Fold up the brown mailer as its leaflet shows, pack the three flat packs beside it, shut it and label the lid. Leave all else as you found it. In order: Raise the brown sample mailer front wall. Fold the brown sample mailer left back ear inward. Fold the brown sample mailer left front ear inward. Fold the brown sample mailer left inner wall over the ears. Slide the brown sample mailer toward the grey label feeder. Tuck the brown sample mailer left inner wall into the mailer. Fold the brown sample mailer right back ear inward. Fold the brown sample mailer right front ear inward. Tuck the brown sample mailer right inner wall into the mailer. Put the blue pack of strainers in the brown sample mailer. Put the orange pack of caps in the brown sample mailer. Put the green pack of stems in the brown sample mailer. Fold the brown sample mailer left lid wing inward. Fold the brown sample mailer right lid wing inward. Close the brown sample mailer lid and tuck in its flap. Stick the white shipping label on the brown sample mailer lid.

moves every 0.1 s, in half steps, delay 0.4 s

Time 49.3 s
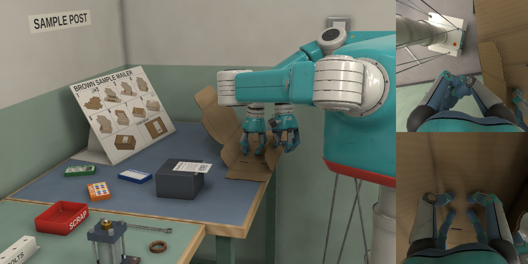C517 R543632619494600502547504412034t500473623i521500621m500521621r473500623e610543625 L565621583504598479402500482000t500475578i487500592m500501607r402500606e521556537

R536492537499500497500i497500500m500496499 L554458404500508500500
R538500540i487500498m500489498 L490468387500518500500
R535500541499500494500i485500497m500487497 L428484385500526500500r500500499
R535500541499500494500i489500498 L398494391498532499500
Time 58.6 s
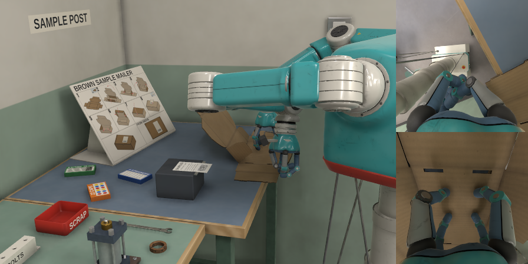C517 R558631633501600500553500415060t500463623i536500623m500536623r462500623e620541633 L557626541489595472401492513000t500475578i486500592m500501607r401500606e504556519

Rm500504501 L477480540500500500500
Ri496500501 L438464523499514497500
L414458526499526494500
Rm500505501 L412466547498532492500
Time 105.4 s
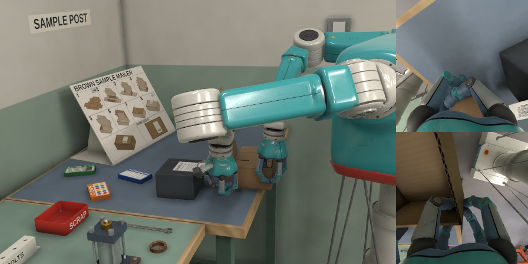C517 R546627545494600503536505407008t500486621i511500620m500507617r490500619e583541599 L510629526499600508400499499000t500475579i486500593m500501608r403500607e497552454

R486498500500518500500t499518489i496495499m496492495r513491492 L486478539509530497500
R491498499500514500500t499517489i496495499m496492495r513491491 L501488544509524497500e494498527
Rt499518488i496494498m496492494r514491491 L514498546508516498500
R500496500t499519488i496494498m496492495r514491491 L520506545507510500500
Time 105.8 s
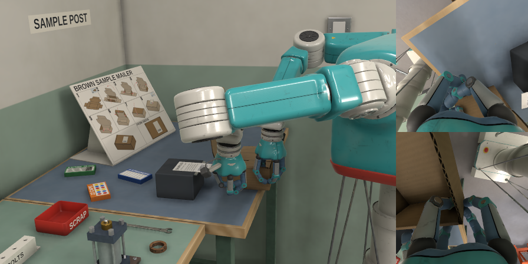C517 R544627545494600504527505404007t500486621i511500620m500506616r490500619e583542598 L515625521501599513400501503000t500475579i486500593m500501608r403500607e498549448

Rt499519487i496494498m496492495r514491491 L523512545
Rt499518488i496494498m496492495r514491491 L520510538
Rt499518488i496494498m496492495r514491491 L510504521
Rt499518488i496494498m495492495r514491491 L504500505
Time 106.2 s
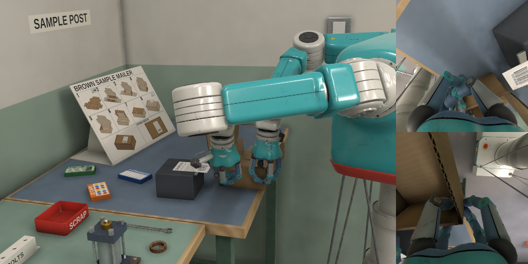C517 R542627545495600504517505402007t500486621i511500621m500506616r490500619e582542596 L514622531506598519402502521000t500475579i485500593m500501608r403500607e497548453

Rt499518488i496494498m495492495r514491491
Rt499519488i496494498m495492495r514491491
Rt499519488i497494498m495493495r514491491 L501500498
Rt499518488i497494498m495493495r514491491 L502510501
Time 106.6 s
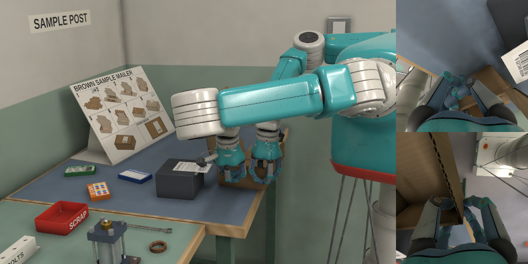C517 R542627545495600504517505402007t500486621i511500620m500506616r490500619e582542596 L518624539506598520403501523000t500475579i485500593m500501608r403500607e496552460

R501498498t499518488i496494498m495493495r514491491 L502518501
R501500498t499518488i496494498m495493495r514491491 L502520501
Rt499518488i496494498m495493495r514491491 L502520501
Rt499518488i496494498m495493495r514491491 L503520499
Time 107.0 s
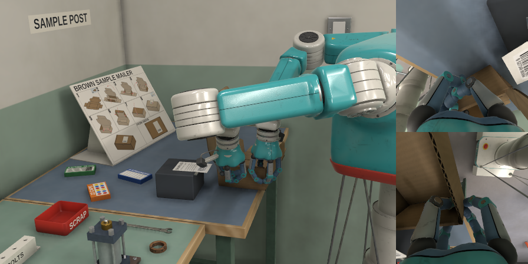C517 R542627545495600504517505402007t500486621i511500620m500506616r490500619e582542596 L518625539506598520403501523000t500475579i486500593m500501608r403500607e496553460

Rt499518488i496494499m495493495r514491491 L501520498r499500499
Rt499519488i496494499m494493495r514491491 L501520496
Rt499520486i495494498m494491494r516492489 L500520493r498500499
Rt499522485i492494496m495488492r518492487
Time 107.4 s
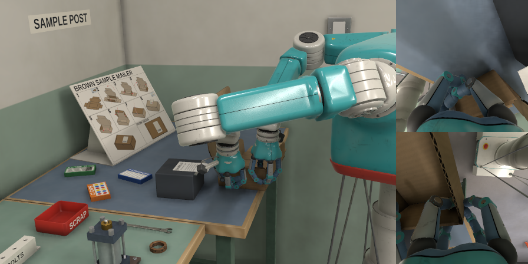C517 R542627545495600504517505402007t500486621i511500620m500506616r490500619e582542596 L518630539506598520403501523000t500475579i486500593m500501608r402500607e497556461

Rt499523483i489494493m495486489r521492484 Lr498500499
Rt499523483i488494493m495485489r523492483 Lr502500502
Rt499522485i489493494m495485489r523492483 Lr504500505
Rt499522485i489493494m494486489r523492483 Lr504500505
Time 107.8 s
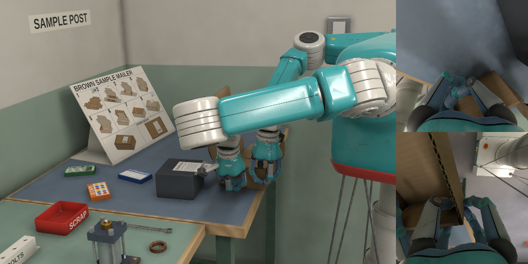C517 R542627545495600504517505402007t500486621i511500621m500506616r490500619e582542596 L518631540506597523403501524000t500475579i486500593m500501608r400500605e497557461

Rt499522484i490493494m494486489r523492482
Rt499522484i490493494m494486489r523492482 Lr505500505
Rt499522484i490493494m494486489r523492482 L498516492r504500505
Rt499522484i491493495m494486489r523491482 L498520492
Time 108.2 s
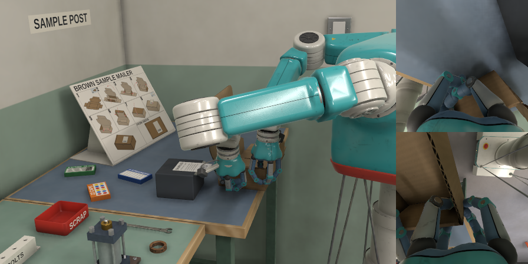C517 R542627544495600504517505402007t500486621i510500620m500506616r490500619e582542596 L518632540506597524403501524000t500475579i486500593m500501608r397500601e497557461

Rt499522484i491492495m494486490r523491482 L501524491r504500505
Rt499522484i491492495m494486490r523491482 L500526490
Rt499522484i491492495m494487490r523491482 L500526490r505500505
Rt499522484i492492496m494487490r523491482 Lr505500506
Rt499523484i492492496m494487490r523491482 Lr506500506
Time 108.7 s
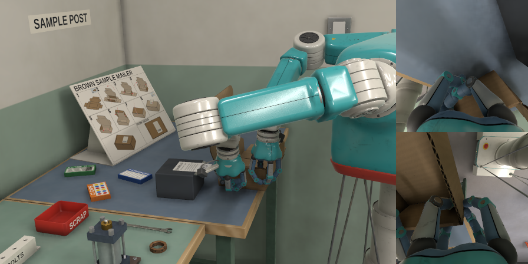C517 R542627545495600504517505402007t500486621i510500620m500506616r490500619e582542596 L518632540506597524403501524000t500475579i485500593m500501608r396500600e497558461

Rt499523484i492491496m494487491r523491482 Lr506500506
Rt499523484i492491496m493487491r523491482 Lr506500506
Rt499515491i495495498m498492495r516497490 Li496500490m500511487r508500507
Rt500503499i499499500m499499499r503499499 L499524487r508500507
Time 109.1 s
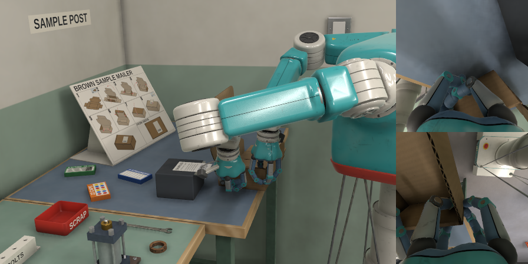C517 R542627545494600504517505402007t500486621i510500620m500506616r490500619e582542596 L518632541507596526403500524000t500475579i485500593m500501608r399500604e497558460

Rt500499500i501500500m500501500r499500500 Lr508500507
Rt500498500i503500500m500502500r497500500 Li497500490m500511487r508500506
Rt500497499i504500500m500503500r496500500 Lr506500505
Rt500494500i510500501m500508502r492500501 Lr503500503
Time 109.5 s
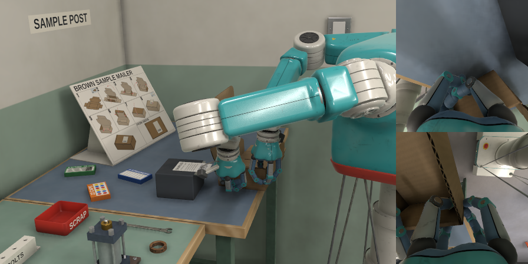C517 R542627545495600504517505402007t500485621i511500620m500506616r490500619e582542596 L518632541507596526403500524000t500475579i485500593m500501608r401500605e497558460

R499498502t500489501i513500502m500515505r485500503 Lr499500500
Rt500491502i513500502m500516505r484500503
Rm500513504r490500502 Li497500490r499500500
Ri506500501m500508503
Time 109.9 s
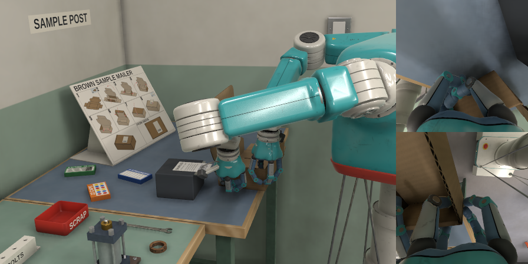C517 R542627544495600504517505402012t500483621i513500620m500508616r487500620e582542596 L518632541506597525403500524000t500475579i486500592m500501608r405500609e497558461

Rm500505502 Lr503500503
Rt500499500 Lr508500507
Lr510500509
Rm500501500 Lr511500509
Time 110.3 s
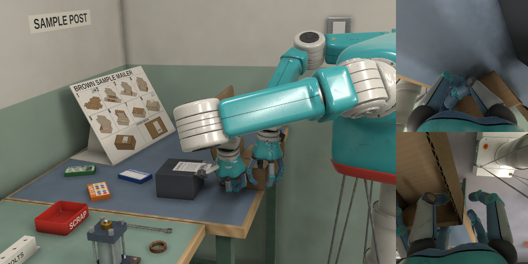C517 R542627545495600504517505402037t500473623i525500622m500523621r473500622e582542596 L518632541506597525403500524000t500475579i486500592m500501608r400500605e497558461

R498498499m500501500 Lr509500507
Lr507500506
Lr503500503
Lr501500502
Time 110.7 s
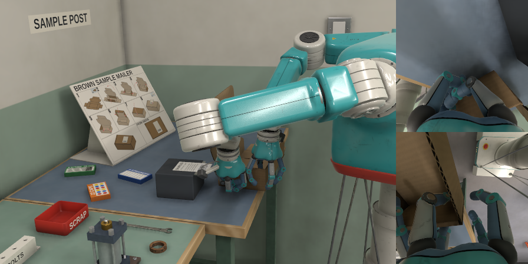C517 R542627545495600504517505402043t500472623i528500623m500528623r472500623e582542596 L518632541506597525403500524000t500475579i486500592m500501607r403500607e497558461

R500496500 L499520487r501500502
L499516487r502500502
L500508490r506500506
L501496491r511500511
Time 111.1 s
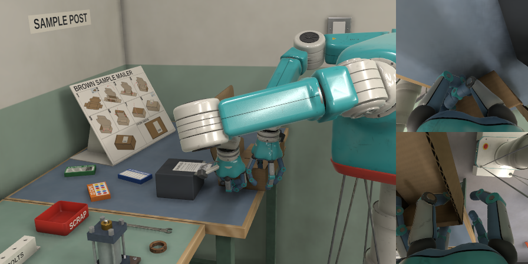C517 R542627545495600504517505402044t500471623i528500623m500528623r472500623e582542596 L518632541506597525403500524000t500475579i486500592m500501607r404500608e497558461

L500486493r509500509
L500478493i497500490r505500505e497482505
L500470493r498500497e496474502
L497460491
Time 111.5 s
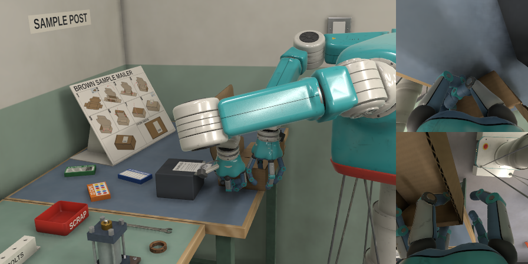C517 R542627545495600504517505402044t500471623i528500623m500528623r472500623e582542596 L518632540507597524403501524000t500475578i486500592m500501607r398500602e497558461

L496462488
L498478492r495500495
Lr495500495
hold
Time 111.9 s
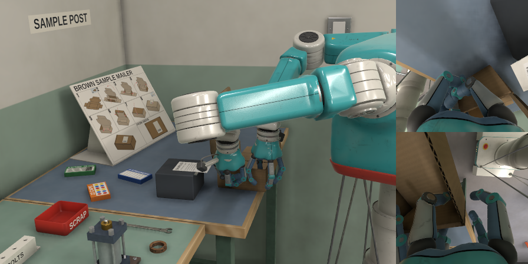C517 R542627545495600504517505402044t500471623i528500623m500528623r472500623e582542596 L518627539506598521403501523000t500475578i486500592m500501607r405500610e497554461

Lr497500497
hold
R501494498 Lt500506515i502500502m500502499r513500510
R501446496 Lt500530537i536500529m500466516r566500518
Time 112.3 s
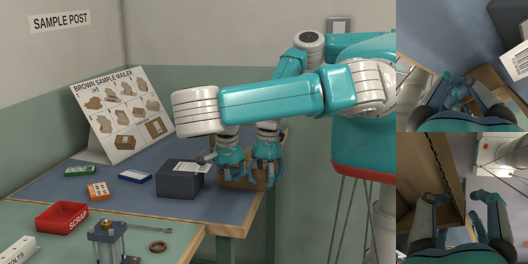C517 R542627545495600504517505402044t500471623i528500623m500528623r472500623e582542596 L517623537506598520403501523000t500475578i486500592m500501607r403500608e496551459

R498388496 Lt500559543i550500529m500458515r557500516
R496378531500486500500 Lt500562538i550500523m500459511r540500505
R493404578500468500500 Lt500546516i536500508m500475503r514500496
R496440619499456497500 Lt500523503r501500499
R504474639502452494500 L503496499r499500500
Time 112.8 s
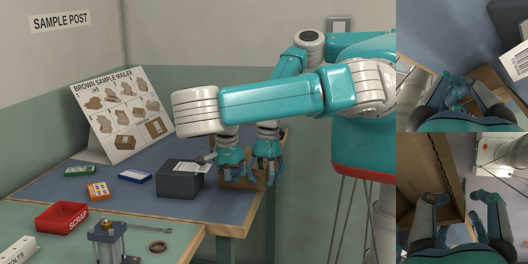C517 R542625545495600504517505402044t500471623i528500623m500528623r472500623e582539597 L517623537506598520403501523000t500475580i487500594m500500609r406500611e496551459

R517496645506454492500 L521478469496490509500t500506499
R528508643508456488500 L551458433492476519500t500506499i502500500
R534510645509458487500 L584448434492472519500t500503500
R537512641508458488500 L601450462491476513500
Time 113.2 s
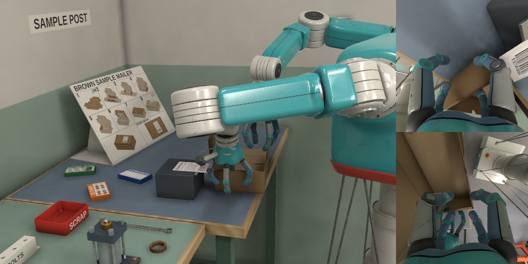C517 R540602559495600503536504407044t500471623i528500623m500529623r472500623e589527610 L517623537506598520403501523067t500538623i540500623m500457623r457500623e496551459

R534514645510458490500 L584450519492468504500e491496598
R534516645511458488500 L553448575498458499500t500499500e499494625
R533514646509458487500 L531454606501454496500e508492627
R535512643508460488500 L517464616499454494500
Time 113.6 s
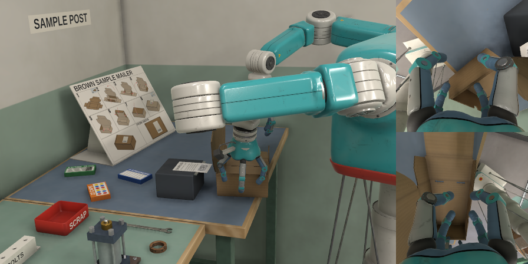C517 R546603591502600506565503424044t500471623i528500623m500529623r472500623e601528629 L527616527494598516401492510076t500545623i544500623m500456623r455500623e497547456

R535512640510460490500 L505480620495458494500
R533512639511460488500 L495494620492462494500
R523508593507472490500 L495500581495476497500
R510500536502488497500 L499500530
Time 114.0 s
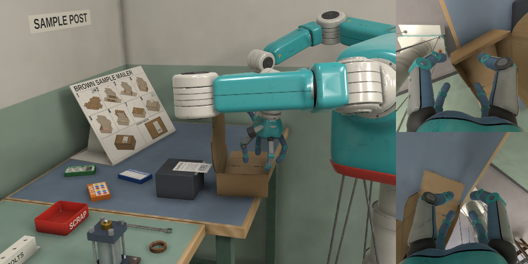C517 R552606619508599513583501445044t500471623i528500623m500529623r472500623e613530641 L539607536489599511401490487076t500545623i544500623m500456623r455500623e497546481

L500498500502498501500
hold
R501498498
hold
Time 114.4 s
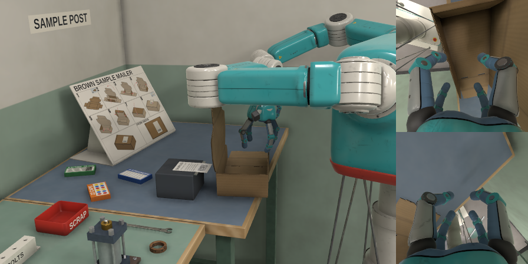C517 R560610651512597521596494472044t500471623i528500623m500529623r472500623e622532646 L540604563490599503410492458076t500545623i544500623m500456623r455500623e503547502

L499498497
L499498497
hold
L500498500
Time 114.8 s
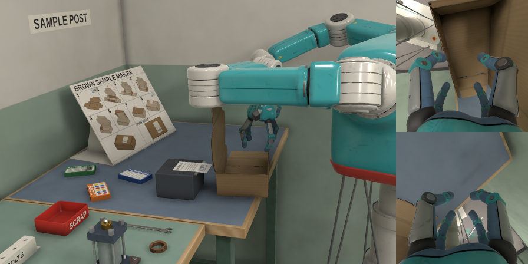C517 R560609651512597521596494473044t500471623i528500623m500529623r472500623e622532647 L540604563490599503410492457076t500545623i544500623m500456623r455500623e503547502

hold
hold
Rt500515500i492500501m500492501r486500500
Rt500517499i488500499m500488499r481500502
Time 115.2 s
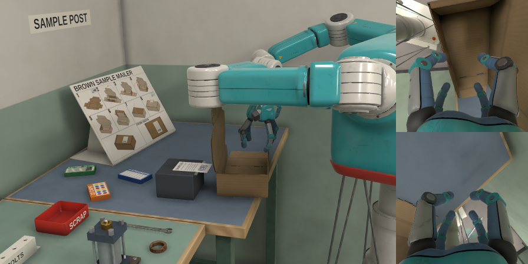C517 R560609651512597521596494473044t500471623i528500623m500529623r472500623e622532647 L540604563490599504410492457076t500545623i544500623m500456623r455500623e503547502

Rt500525491i483500493m500483493r481500502
Rt500529480i483500493m500483493r481500500
Rt500527478i484500491m500483491r481500498
Rt500521480i485500490m500485490r481500497
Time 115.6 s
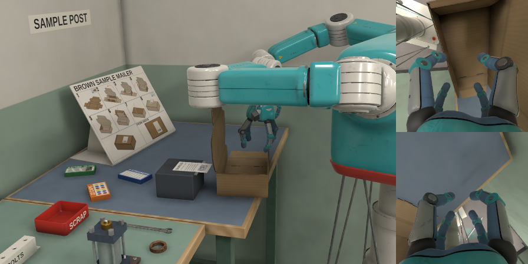C517 R560609651512597521596494473035t500478624i526500624m500526624r467500623e622532647 L539604563490599504410492457076t500545623i544500623m500456623r455500623e503547502

Rt500517482i485500490m500485490r481500496
Rt500513485i486500488m500485489r481500494
Rt500507488i487500488m500486489r481500493
Rt500504489i488500487r483500492
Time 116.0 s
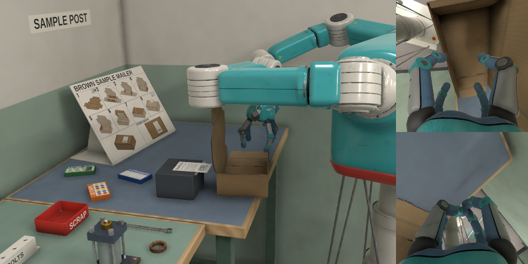C517 R560609651512597521596494473000t500508607i507500616m500512619r444500624e622532647 L539604563490599504410492457076t500545623i544500623m500456623r455500623e503547502

Rt500503492i488500487r487500494
Ri490500487m500486489r490500495
R496500499t500500499i490500486m500487488r493500496 L495500494499498497500
R461514497501502503500i491500486m500487488r493500496 L465518466498484492500
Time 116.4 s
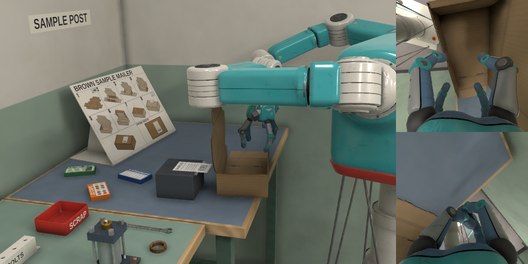C517 R560609651512597521596494473000t500521593i497500609m500509616r425500619e622532647 L539604563490599504410492457076t500545623i544500623m500456623r455500623e503547502

R421532495501506506500i492500487m500488488r494500496 L440540442496470488500
R400540490503508507500t500500503i493500488m500488488r494500497 L451574454497476491500
R404540492503508507500i494500487m500488487r495500496 L482594480
R420538496503506507500 L505584496
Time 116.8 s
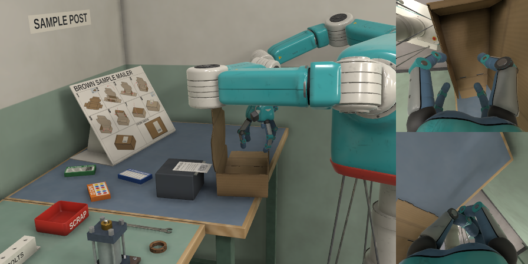C517 R559610651511597521596495473000t500524582i489500599m500501611r410500612e622533646 L538605562491600503411494455076t500545623i544500623m500456623r455500623e503547501

R433536498504504505500 L511564498
R449536497504504505500i494500487m500488487 L509546497
R475540497 L506522499
R497538501t500499504
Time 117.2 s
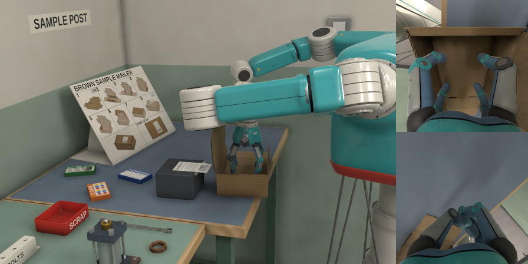C517 R538619650509597522594499467000t500524581i488500596m500500609r403500607e605543635 L530622554497600500418497443076t500545623i544500623m500456623r455500623e500556490

R513528499i494500487
R522516496500502500500i494500487 L504496498
R537504496500506500500 L511498495500506500500
R549500495500510500500r498500498 L515498496500510500500
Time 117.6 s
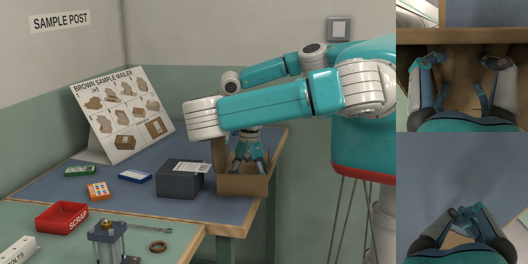C517 R529628649507597523594502465000t500524581i488500595m500499609r403500607e594554621 L532630554497600500418497443076t500545623i544500623m500456623r455500623e501563490

R561500493500514500500r498500498 L515498496500514500500
R564498491501516498500m500488487 L513498495500516500500
R568498489501516498500r497500497 L511498495500518500500
R564498488501516498500r498500498 L511498495500516500500
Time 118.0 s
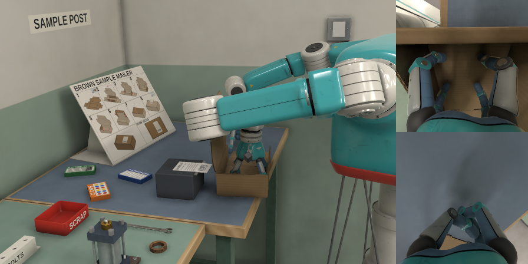C517 R535631648507597523593502462000t500524581i488500595m500499608r402500607e598554626 L533630553497600500416497446076t500545623i544500623m500456623r455500623e501563490

R553498490501514498500 L509496497500514500500
R537494492501510498500r499500499 L505496496500510500500
R514488497i494500487r500500501 L496498499e499492502
R493472503499494497500i494500487r501500501 L488498504
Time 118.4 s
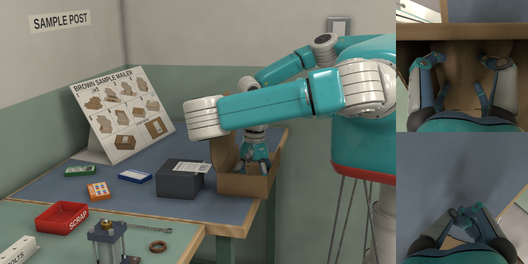C517 R548631646509597522588502452000t500524580i488500595m500499608r401500606e608549638 L535630553497600501410498456076t500545623i544500623m500456623r455500623e501563491

R481446504500476493500 L484498506
R482438502500468490500r501500500 L487496505
R489460498500478493500r497500497 L492496502
hold
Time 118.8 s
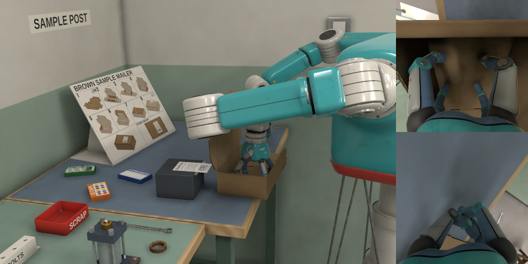C517 R554630645511597521585502447000t500524580i488500595m500499608r400500605e613546642 L535630553497600501408498462076t500545623i544500623m500456623r455500623e501562491

hold
Rr499500498 L503498499
hold
hold
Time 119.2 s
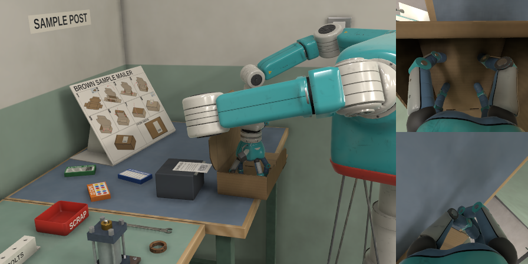C517 R551621646513596523592497462000t500524580i488500595m500499608r403500608e611541641 L533630554497600501408498461076t500545623i544500623m500455623r455500623e501561491

Rr497500497 L504498498
hold
Rr496500496
Rr499500499
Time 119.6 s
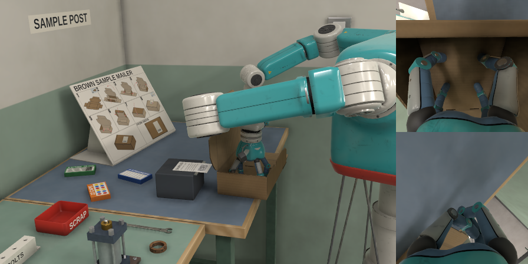C517 R551621646513596523592497462000t500524580i488500594m500499608r403500608e611541640 L533630554497600501408498461076t500545623i544500623m500455623r455500623e501561491

hold
R491498499499494497500 L501500498502500501500
R462498498498476492500 L501506496504498505500
R437498496499466487500 L499512494503498507500
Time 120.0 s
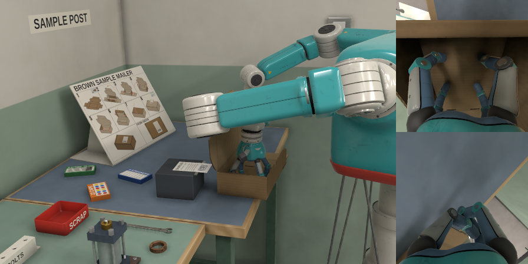C517 R551621646513596523592497462000t500524580i488500594m500499608r400500605e611541640 L533630553497600501408498461076t500545623i544500623m500455623r455500623e501561491

R427500494502478489500 L497520493
R431502487505492493500 L498526496
R449500465 L496526495
R470498445 L497526493
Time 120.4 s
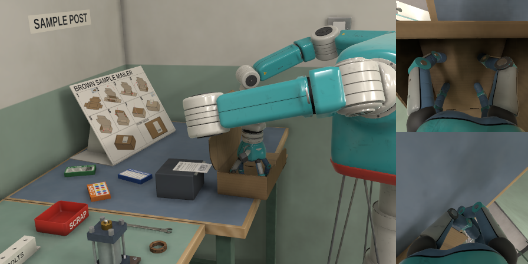C517 R546621646514596524596492473000t500525580i488500594m500499608r400500605e608543638 L533630553495600503408496461076t500545623i544500623m500455623r455500623e501561490

R485496444500498500500 Li500500502m500500502
R500498451500496500500 Li500500503
R531496465502504501500
R565494476502516501500
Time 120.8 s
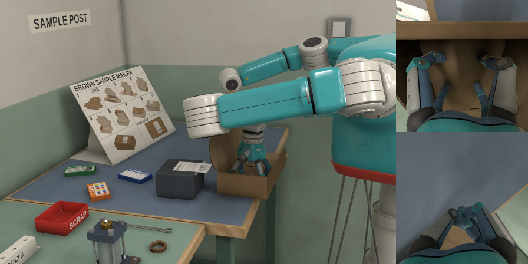C517 R533621640517595526597488479000t500525580i488500594m500499608r400500605e594549622 L533631553496600502408497461076t500545623i545500621m500455622r455500623e501562490

R580494468501524506500e547456562 Li501500503m500501502
R578496442503530509500 L499526494i501500503
R564500418503536514500
R538506405499538519500 Li501500503m500500502
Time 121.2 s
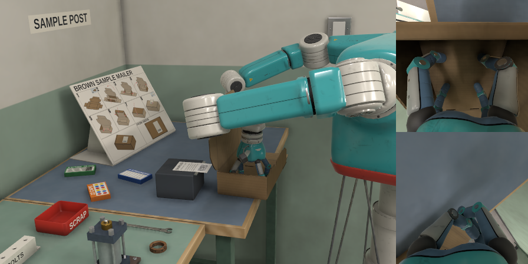C517 R535621631517595527597489479000t500525580i488500594m500499608r400500605e594547623 L533631553496600502408498461076t500545623i545500622m500455622r455500623e501562490

R510508415496538519500 Li501500503
R486510428493536517500r500500499 Lm500500502
R472510449492532512500
R467508467493526507500r498500498 Lm500500502
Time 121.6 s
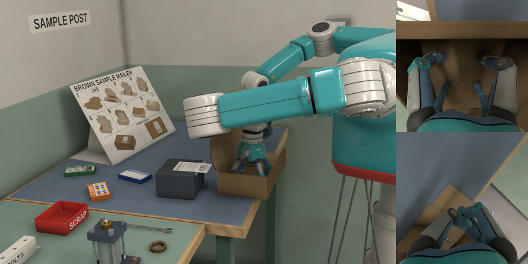C517 R552621617514596525589499455000t500525580i488500594m500499608r401500606e603538633 L533630553496600502408497461076t500545623i545500622m500455623r455500623e501562490

R472504484493518503500r496500496
hold
R508496510501492498500r497500497
R531490529508474496500 Li502500502
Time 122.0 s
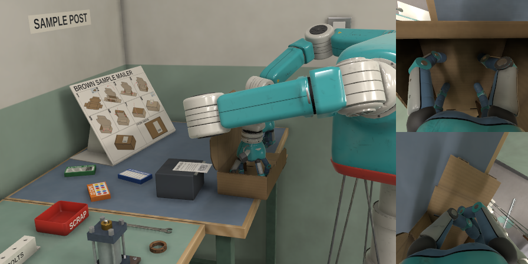C517 R550623604509598519576506436000t500525580i488500594m500499608r404500608e600540630 L533630553496600502408497461076t500545623i544500623m500455623r455500623e501562490

R536484556510462490500
R520484581506458480500
R526486586505466482500
R558490571506482492500
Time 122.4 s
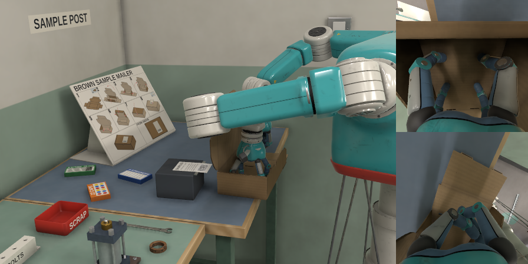C517 R548624603509598518575505434000t500525580i488500594m500499608r402500607e599542629 L533630553496600502408498461076t500545623i544500623m500455624r455500623e501562490

R585492556504496501500 Lm500500501
R595494546505502503500
R599498529505504506500
R601502504505508511500e573480538 Li503500502
